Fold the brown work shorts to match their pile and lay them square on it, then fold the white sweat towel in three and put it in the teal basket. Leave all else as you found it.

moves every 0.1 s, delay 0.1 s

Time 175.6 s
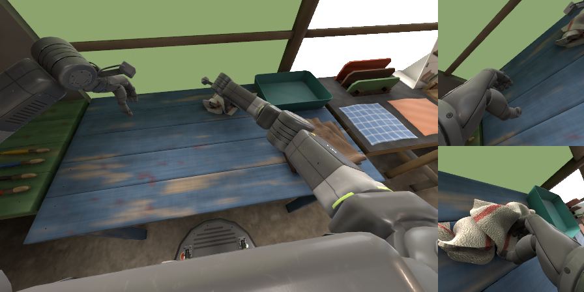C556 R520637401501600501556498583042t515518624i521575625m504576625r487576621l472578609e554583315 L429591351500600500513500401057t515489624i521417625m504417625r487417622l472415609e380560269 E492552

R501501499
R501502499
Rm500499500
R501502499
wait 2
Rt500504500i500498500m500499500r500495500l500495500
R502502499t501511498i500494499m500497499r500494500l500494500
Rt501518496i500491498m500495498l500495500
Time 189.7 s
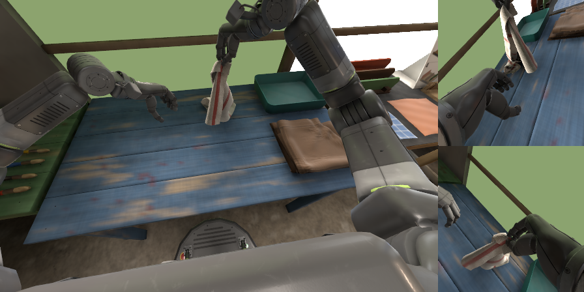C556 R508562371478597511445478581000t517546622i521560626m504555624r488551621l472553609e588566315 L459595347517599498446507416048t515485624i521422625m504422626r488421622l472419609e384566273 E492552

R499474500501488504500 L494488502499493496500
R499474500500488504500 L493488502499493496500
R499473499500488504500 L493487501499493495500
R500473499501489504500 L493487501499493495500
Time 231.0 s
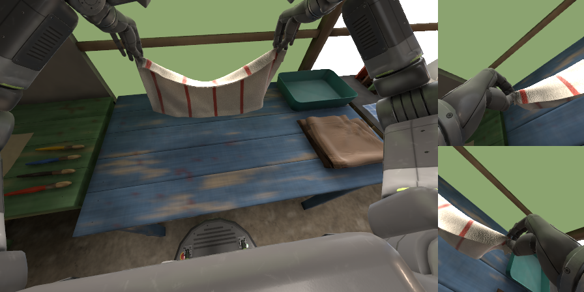C556 R555560387498599510473489596000t517546622i520560626m504555624r488551621l472553609e609555307 L443561371499600510514510401000t516454621i517439625m504445624r488447622l472445609e402548289 E492552

B500525500
B500511500
hold
hold
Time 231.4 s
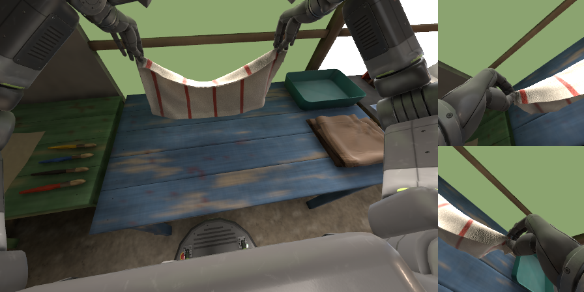C556 R556560387498599510473489596000t517546622i520560626m504555624r488551621l472553609e607556306 L443561371498600510514510401000t516454621i517439625m504445624r488447622l472445609e400548289 E492552

hold
R497498498500500500500
hold
hold
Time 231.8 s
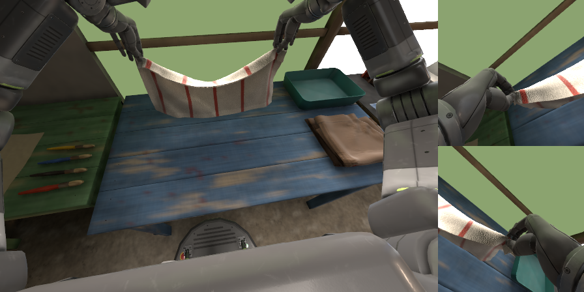C556 R555560387497599510473489596000t517546622i520560626m504555624r488551621l472553609e605555306 L442561371498599510514510401000t516454621i517439625m504445624r488447622l472445609e398548289 E492552

hold
hold
hold
hold
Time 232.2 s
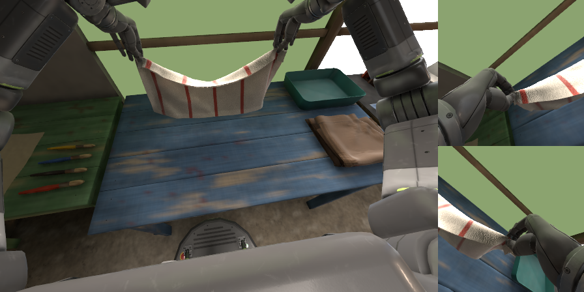C556 R555560387497599510473489596000t517546622i520560626m504555624r488551621l472553609e605556306 L442561371498600510514510401000t516454621i517439625m504445624r488447622l472445609e398548289 E492552

hold
hold
hold
hold
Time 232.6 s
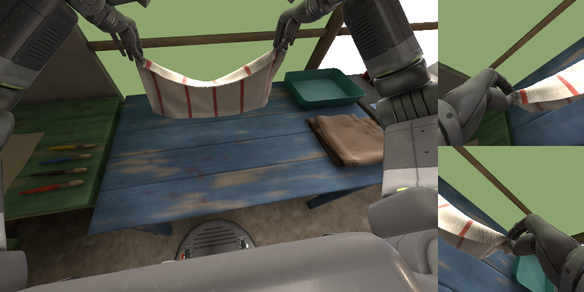C556 R555560387497599510473489596000t517546622i520560626m504555624r488551621l472553609e606556306 L442561371498600510514510401000t516454621i517439625m504445624r488447622l472445609e398548289 E492552

hold
hold
hold
hold
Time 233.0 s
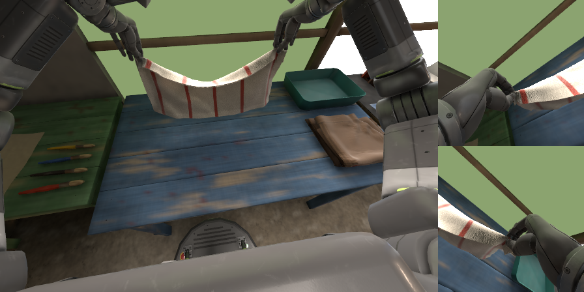C556 R555560387497599510473489596000t517546622i520560626m504555624r488551621l472553609e606556306 L442561371498599510514510401000t516454621i517439625m504445624r488447622l472445609e398548289 E492552

hold
hold
hold
hold
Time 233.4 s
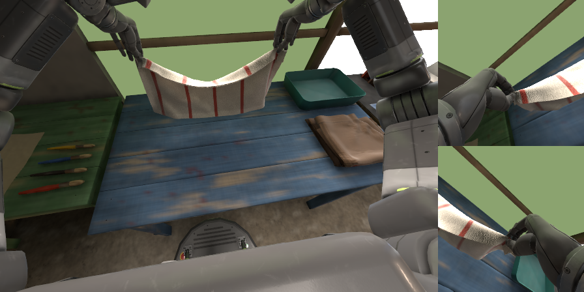C556 R555560387497599510473489596000t517546622i520560626m504555624r488551621l472553609e606556306 L442561371498599510514510401000t516454621i517439625m504445624r488447622l472445609e398548289 E492552

hold
hold
hold
hold
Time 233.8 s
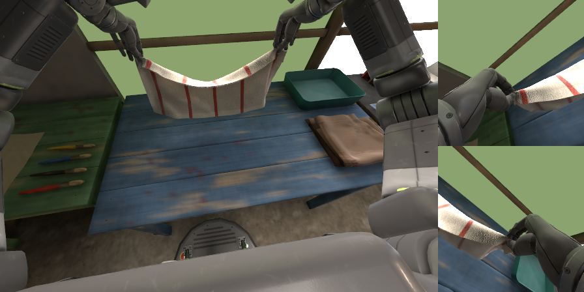C556 R555560387497599510473489596000t517546622i520560626m504555624r488551621l472553609e606556306 L442561371498599510514510401000t516454621i517439625m504445624r488447622l472445609e398548289 E492552

hold
hold
hold
hold
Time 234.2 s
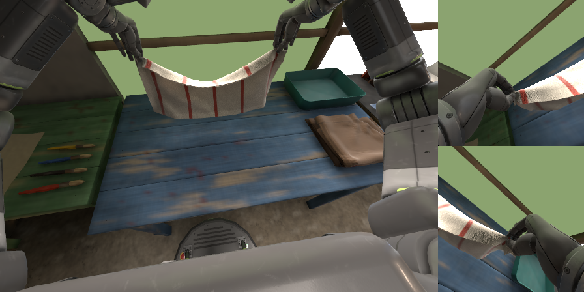C556 R555560387497599510473489596000t517546622i520560626m504555624r488551621l472553609e606556306 L442561371498600510514510401000t516454621i517439625m504445624r488447622l472445609e398548289 E492552

hold
hold
hold
hold
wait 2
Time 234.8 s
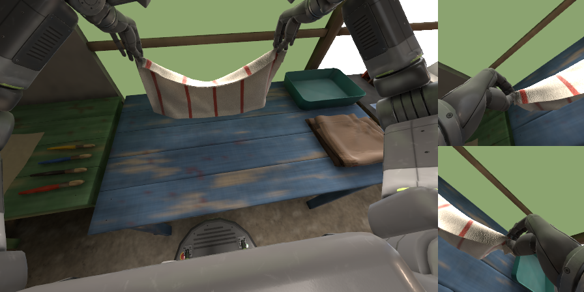C556 R555560387497599510473489596000t517546622i520560626m504555624r488551621l472553609e606556306 L442561371498599510514510401000t516454621i517439625m504445624r488447622l472445609e398548289 E492552

hold
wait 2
R505498508 L502499508
R510499517 L506499517
R514499522501501500500 L508500521
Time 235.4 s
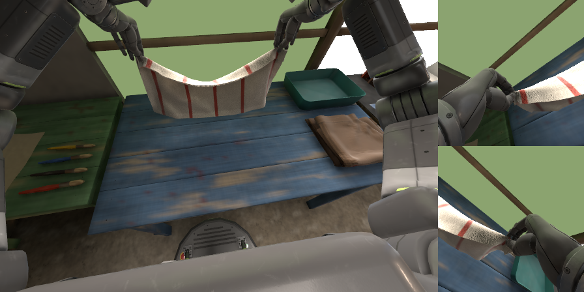C556 R557560390497599510473490596000t517546622i520560626m504555624r488551621l472553609e604555307 L444561375498600510514510401000t516454621i517439625m504445624r488447622l472445609e401548291 E492552

R515500522 L508500520501500500500
R515500520 L507499519
R513499518 L507499517
R513499517501501500500 L508500516501500500500
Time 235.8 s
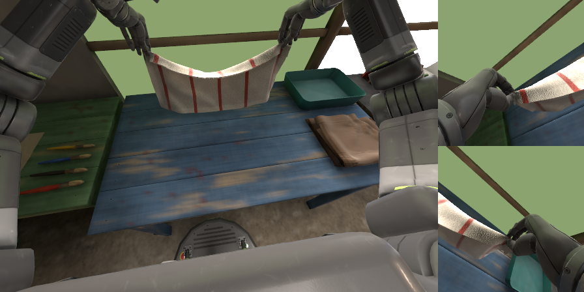C556 R562561398497599511474489596000t517546622i520560626m504555624r488551621l472553609e602554308 L446562382498599510514510401000t516454621i517439625m504445624r488447622l472445609e406547294 E492552

R514500516 L508501515
R514502515501501500500 L508501514502500500500
R514501514501501500500 L508501513
R514501513501501500500 L508501512
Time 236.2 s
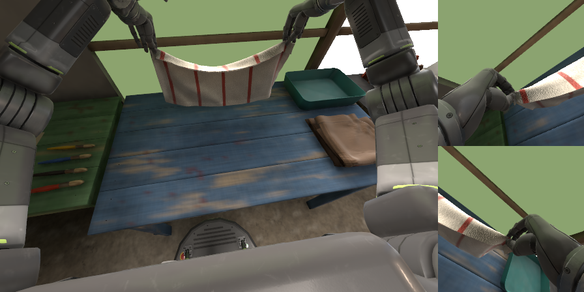C556 R568562405497599511475488596000t517546622i520560626m504555624r488551621l472553609e599553310 L450562388498599511514512402000t516454621i517439625m504445624r488447622l472445609e412547297 E492552

R513502511501501500500 L507502510
R512503510501501500500 L507502508501500500500
R511503508501501500500 L506503507
R509503506501501500500 L505504506502500500500
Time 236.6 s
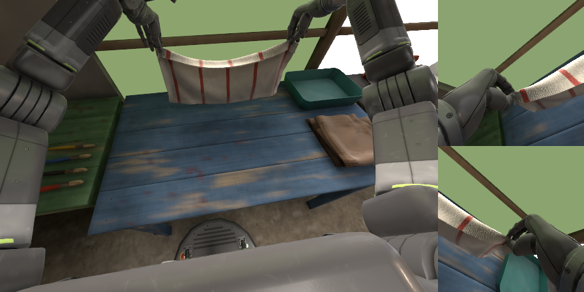C556 R574563410497599512476488596000t517546622i520560626m504555624r488551621l472553609e596551312 L453564393498599512514512402000t516454621i517439625m504445624r488447622l472445609e417546299 E492552

R508504504501501500500 L504504504
R506505503501502500500 L503505502
R503506501 L502505500
R502509496 L501508496
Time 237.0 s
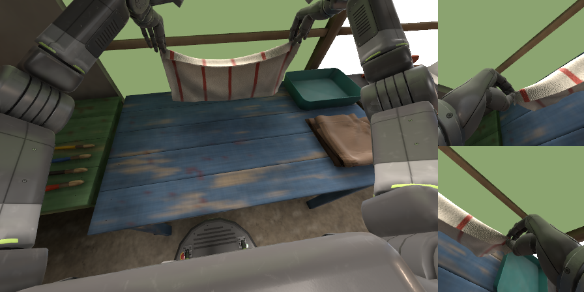C556 R577566412497599513478486597000t517546622i520560626m504555624r488551621l472553609e596552312 L455566395498599513514514402000t516454621i517439625m504445624r488447622l472445609e420548300 E492552

R501511490 L501511490
R502515482499500500500 L500516482499500500500
R502518475 L502518475e482511493
R503521470498500499500 L503522470498500500500
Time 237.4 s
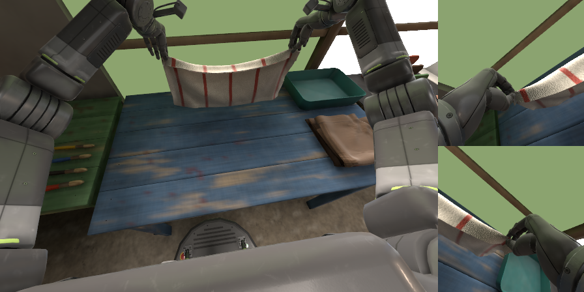C556 R578572408497599513478487597000t517546622i520560626m504555624r488551621l472553609e600556309 L456571391498599513514513402000t516454621i517439625m504445624r488447622l472445609e416551299 E492552

R503523467e529515477 L503523468
R503524467498500500500 L503525468498500499500
R504524468498500500500 L503524469498500499500
R503524469498500500500 L504525469
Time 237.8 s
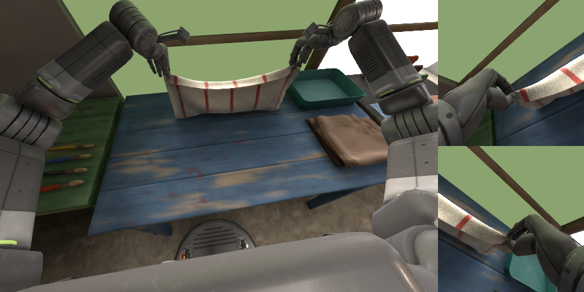C556 R580583394498599510478489597000t517546622i520560626m504555624r488551621l472553609e614564298 L458583377499599511514511402000t516454621i517439625m504445624r488447622l472445609e406559294 E492552

R503524469 L503525468498500500500
R504525467498500500500 L503525467498500500500
R504525467 L503525467498500500500e487513489
R504525467498500500500 L504526468e488512489
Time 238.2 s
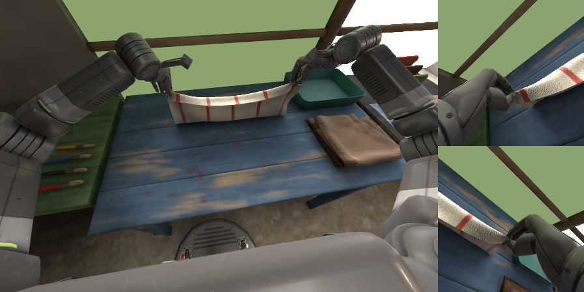C556 R581592383498600509478491597000t517546622i520560626m504555624r488551621l472553609e621567290 L459592366499600509514509401000t516454621i517439625m504445624r488447622l472445609e402564291 E492552

R503525468498500500500 L503526468498500500500
R503524470498500500500 L503524470
R503523471498500499500 L503523471498500499500
R504521472498500499500 L503522472498500499500
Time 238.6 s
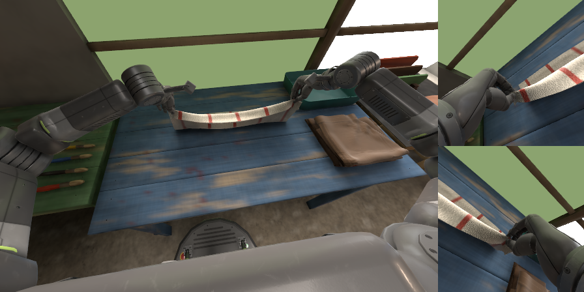C556 R583603371498600507478493597000t517546622i520560626m504555624r488551621l472553609e629568279 L461602354499600507514507401000t516454621i517439625m504445624r488447622l472445609e397569287 E492552

R503521472498500500500 L503521473498500500500
R503520473498500500500 L503521473498500500500
R502519475 L503520474498500500500
R502518476498500500500 L503519475498500500500e496508493
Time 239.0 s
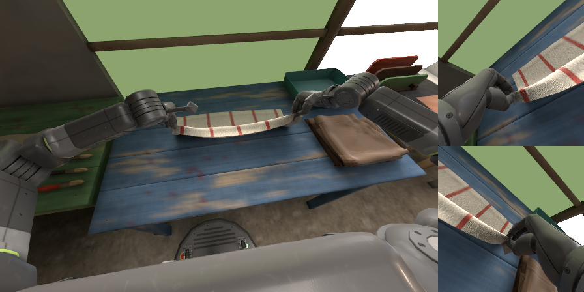C556 R584611360499600504478495597000t517546622i520560626m504555624r488551621l472553609e633565270 L462611343499600505514505401000t516454621i517439625m504445624r488447622l472445609e395574283 E492552

R502518476498500500500 L502517477498500500500e496507494
R503516478 L502517478498500499500e496508493
R503516479498500499500 L502516479
R502513480 L502514481499500500500
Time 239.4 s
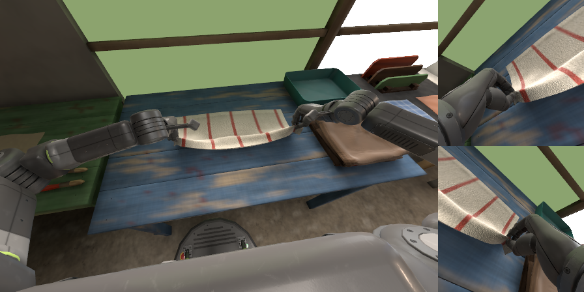C556 R586619351499600503478497598000t517546622i520560626m504555624r488551621l472553609e636561263 L464619334500600502514502401000t516454621i517439625m504445624r488447622l472445609e393578280 E492552

R501513481 L502514481
R502513482 L502513482499500500500
R501512483 L501513483
R501511484 L501511484
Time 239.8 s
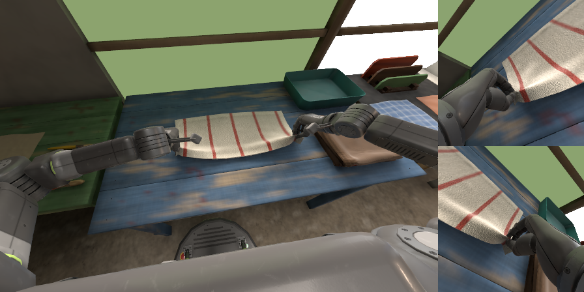C556 R587625344500600501478499598000t517546622i520560626m504555624r488551621l472553609e638558259 L465624327500600501514501401000t516454621i517439625m504445624r488447622l472445609e393582277 E492552

R501510485499500500500 L501511485
R502509486 L501510486
R501509486 L501510486
R501509487 L501509487
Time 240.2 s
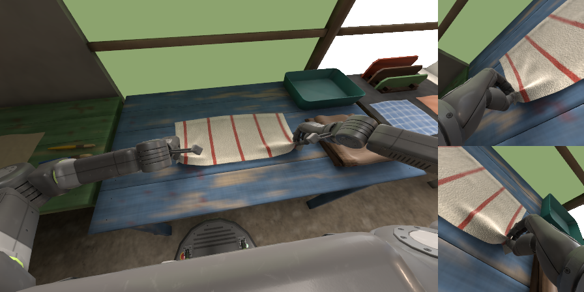C556 R588629338500600501478499598000t517546622i520560626m504555624r488551621l472553609e639555256 L465629321500600501514501401000t516454621i517439625m504445624r488447622l472445609e392585275 E492552

R501508487 L501509487499500500500
R501508488 L501508488e498502498
R501508488 L501508488
R500507489 L501507489
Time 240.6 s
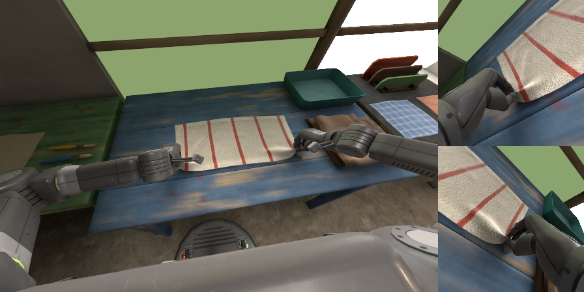C556 R588633333499600501478499598000t517546622i520560626m504555624r488551621l472553609e639552254 L466633316500600500514500401000t516454621i517439625m504445624r488447622l472445609e392587273 E492552

R500506490 L500507490
R500505493499500500500 L500504494
hold
hold
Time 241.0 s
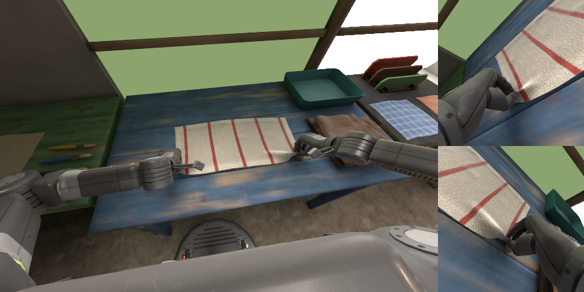C556 R588635330499600500478500598000t517546622i520560626m504555624r488551621l472553609e639551253 L467635313499600500514500401000t516454621i517439625m504445624r488447622l472445609e392589273 E492552

hold
hold
L499500500
hold
L499500501
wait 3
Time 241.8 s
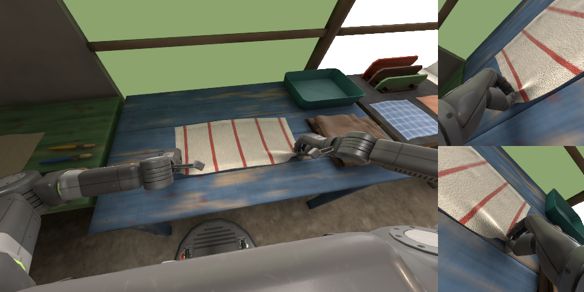C556 R589635330499600500478500598000t517546622i520560626m504555624r488551621l472553609e639551253 L467635314499600500514500401000t516454621i517439625m504445624r488447622l472445609e392589272 E492552

Rt503528483i499476489m500492496r500501500l500501500
Rt501514493i500484494m500496498r500503500l500503500
Rt498494501i499497498m500504501r500509500l500507500
R500499500t496487502i498501499m500507501r500509500l501507500
Rt496486503m500507502l500507500
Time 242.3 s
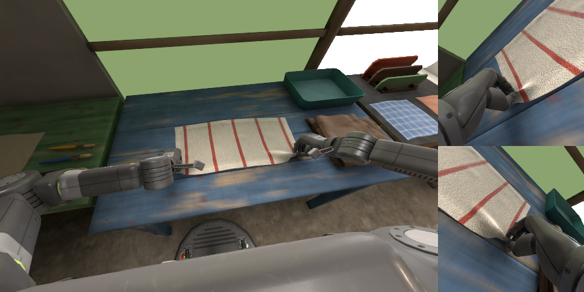C556 R589635330499600500478500598001t517543622i521560626m504556624r488557621l472558609e639551253 L467635314499600500514500401000t516454621i517439625m504445624r488447622l472445609e392589273 E492552

Rt498489502l500504500
Ri500504500m500504500r500504500l500506500
R500498499t500498500
Rt501497500i500505500m500504500r500505500l500505500
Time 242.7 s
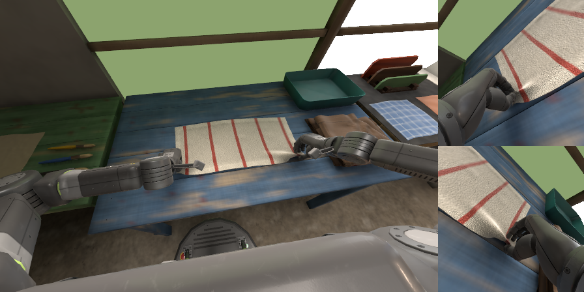C556 R589635330499600500478500598018t514530625i521562625m504563625r488563621l472565609e639551253 L467635314499600500514500401000t516454621i517439625m504445624r488447622l472445609e392589272 E492552

R500498498i500504500m500504500r500504500l500504500
R500497498t500496500i500504500m500504500r500505500l500504500
R501496498t500495500i500504500m500504500r500505500l500504500
R502495499i500504500m500504500l500504500
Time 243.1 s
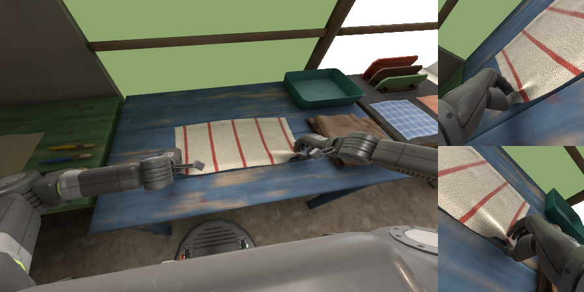C556 R589635329499600500478500598026t515526625i521567625m504568625r488568621l472570609e639550252 L467635314499600500514500401000t516454621i517439625m504445624r488447622l472445609e392589272 E492552

R502494499t500495500i500505500m500505500r500504500l500505500
R501492499500499499500r500503500
R500490499t500496500i500503500m500503500r500503500l500503500
R498488500500498500500t500498500
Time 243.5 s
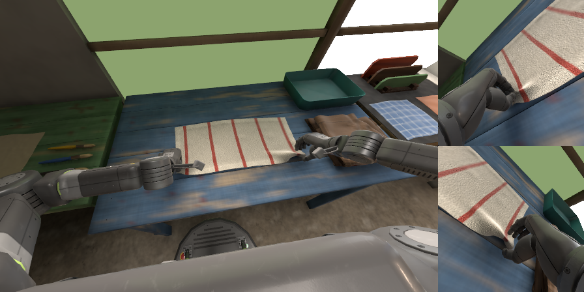C556 R590632329500600500477500597037t515521625i521573625m504573625r487573621l472575609e639548251 L466635314499600500514500401000t516454621i517439625m504445624r488447622l472445609e392589272 E492552

R497485501500497500500
R496482502500497500500
R495479503500497500500
R495482503
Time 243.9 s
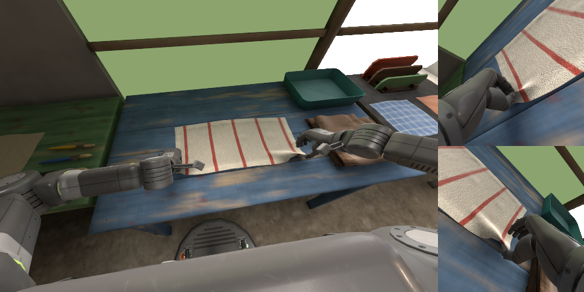C556 R589625330500600500473500596039t515520625i521574625m504574625r487574621l472577609e639545250 L466635314499600500514500401000t516454621i517439625m504445624r488447622l472445609e392589272 E492552

R497489502
hold
hold
hold
hold
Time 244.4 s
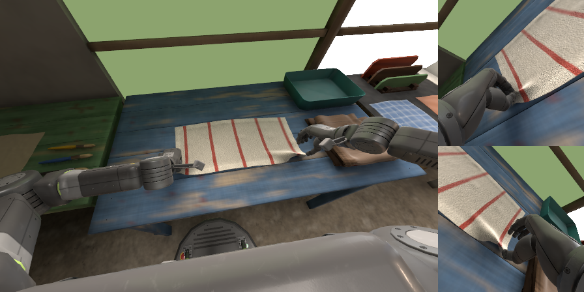C556 R589623330500600500473500596039t515520625i521574625m504574625r487574621l472577609e639544249 L467635314499600500514500401000t516454621i517439625m504445624r488447622l472445609e392589272 E492552

hold
hold
R498500501
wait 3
R492495503500497499500
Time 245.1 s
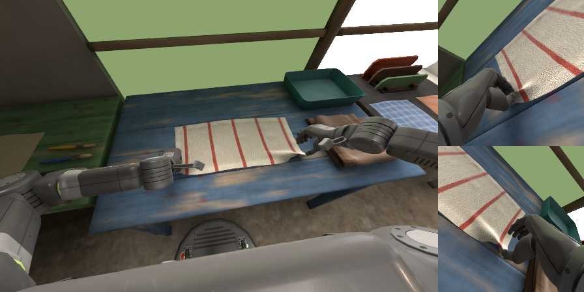C556 R588623330500600500473500596039t515520625i521574625m504574625r487574621l472577609e639545250 L467635314499600500514500401000t516454621i517439625m504445624r488447622l472445609e392589272 E492552

R484491507501494499500
R478490510501492500500
R477491511500492500500
R477492511500492500500
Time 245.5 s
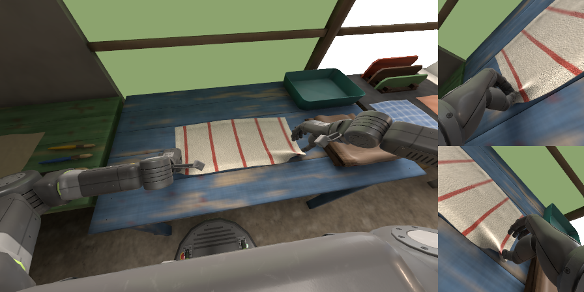C556 R581620334500600500464500593039t515520625i521574625m504574625r487574621l472577609e639551254 L466635314499600500514500401000t516454621i517439625m504445624r488447622l472445609e392589272 E492552

R476492512500492500500
R474491512500492500500
R472491512500491500500
R470492513500491500500e490524525
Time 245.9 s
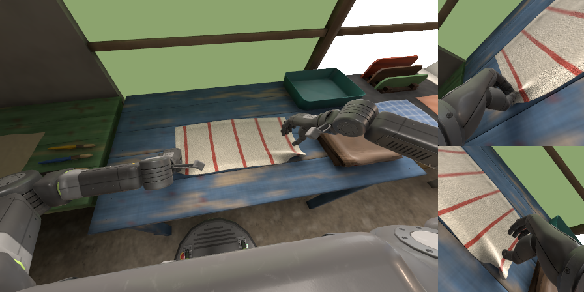C556 R573617338500600500455500589039t515520625i521574625m504574625r487574621l472577609e638558259 L467635314499600500514500401000t516454621i517439625m504445624r488447622l472445609e392589272 E492552

R469492513500490500500
R466493513500489500500
R465495513500489500500
R462496514500488500500
